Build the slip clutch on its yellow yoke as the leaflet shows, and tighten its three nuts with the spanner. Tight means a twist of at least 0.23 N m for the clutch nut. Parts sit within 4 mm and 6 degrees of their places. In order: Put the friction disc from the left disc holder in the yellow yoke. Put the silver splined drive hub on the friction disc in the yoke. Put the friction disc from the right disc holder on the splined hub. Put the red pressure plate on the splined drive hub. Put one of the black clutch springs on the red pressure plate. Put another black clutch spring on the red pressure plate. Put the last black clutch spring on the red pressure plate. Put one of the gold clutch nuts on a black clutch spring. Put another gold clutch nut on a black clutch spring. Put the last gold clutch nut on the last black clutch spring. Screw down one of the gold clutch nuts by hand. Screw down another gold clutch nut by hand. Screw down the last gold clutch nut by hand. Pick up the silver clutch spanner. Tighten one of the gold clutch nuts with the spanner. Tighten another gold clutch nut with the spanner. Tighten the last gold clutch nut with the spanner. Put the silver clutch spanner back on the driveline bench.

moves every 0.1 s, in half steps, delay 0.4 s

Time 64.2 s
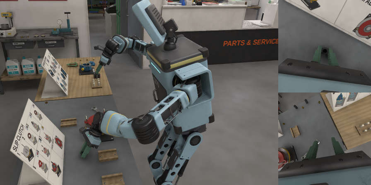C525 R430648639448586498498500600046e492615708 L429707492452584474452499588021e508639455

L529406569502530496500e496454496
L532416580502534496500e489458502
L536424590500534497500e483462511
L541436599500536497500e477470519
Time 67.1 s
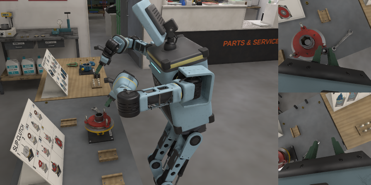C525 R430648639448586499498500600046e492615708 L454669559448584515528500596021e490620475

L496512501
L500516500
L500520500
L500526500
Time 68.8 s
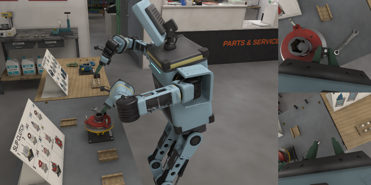C525 R430648639448586498498500600046e492615708 L449682561448584515528500596021e489628477

R430560423500492506500 L503430477501494499500
R430560423498492507500e437522436 L510410455500486497509e514442468
R429560422498490507500e443522433 L515410431500480497500e525440454
R429560422498490507500e448528431 L519424416499478496500e538452442
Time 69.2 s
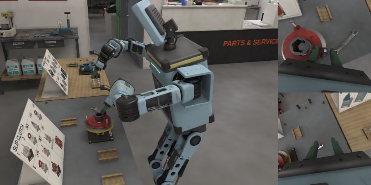C525 R419658628447585496494501600043e480619700 L449678561448584515528500596036e489626477

R429562422498492507500e453532426 L523442402500478494500e550464431
R429562422498492507500e456532424 L523452393500476497500e560470427
R429562422498490507500 L526464388500474497500
R430558423498490507500 L526468388499474496500
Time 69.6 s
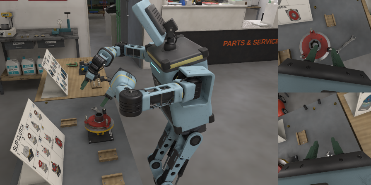C525 R403671611444582492488501599043e468624685 L452660547448585509515499599045e495615467

R430560423498492507500 L526476388499474496500
R431558427500494506500 L525482386499474499500
R441548437500494506500 L527486383499474499500e592496440
R456534453500496506500 L527488383499476499500e596498448
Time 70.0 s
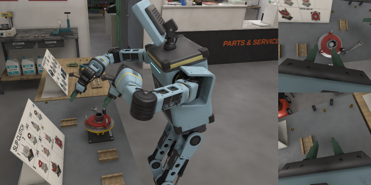C525 R390683597441580488482501598043e460630672 L457652527449586501499498600045e505611455

R473522471 L527492383499476501500e599504456
R485512484 L529498385499476501500
R492504494499498501500 L527502386500478500500
L526504390500480500500
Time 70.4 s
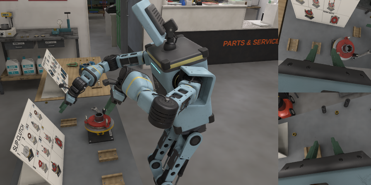C525 R376694582440578486478501597043e455637653 L463648502451586491481499598045e523610441

L523506407499484501500
L516506430497488500500
L510506455497492500500
L504504475
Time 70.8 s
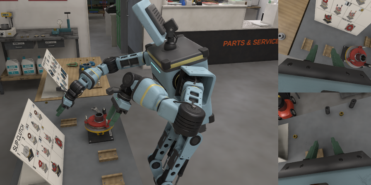C525 R373697579439578485477501597043e455639646 L469648474452586482463498593045e550613431

R500500500 L502502490500498500500
hold
hold
hold
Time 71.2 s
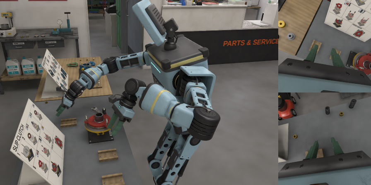C525 R373697579439577485477501597043e455639647 L472649464453586478457499590045e558614430

hold
B501500500
B509498500
B523495500
B538491500
B548489500
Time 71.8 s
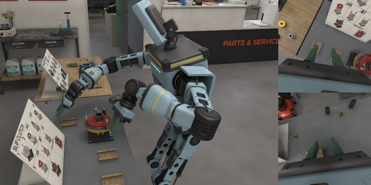C525 R373697579439577485477501597043e455639647 L472649463453586478457499590045e559614430

B553487499
B553488499
B546490500
L504498499 B534492500
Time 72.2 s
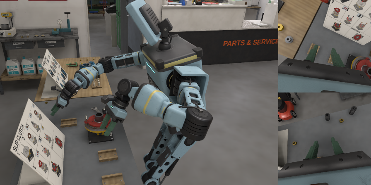C525 R362696579438577485477501597043e446639646 L461649463453586478457499590045e550614430

B518495500
hold
hold
hold
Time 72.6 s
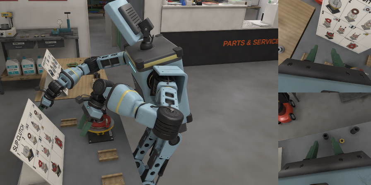C525 R339697579439578485477501597043e423639646 L437649463454586478457499590045e527614430

hold
hold
hold
hold
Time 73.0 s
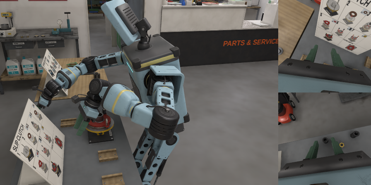C525 R338696579439577485477501597043e418639647 L436648463453586478457499590045e522614430

hold
hold
hold
hold
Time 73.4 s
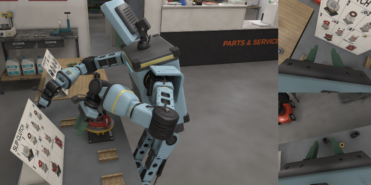C525 R337697579439578485477501597043e418639647 L435649463453586478457499590045e522614430

hold
hold
R490512498
R482526495
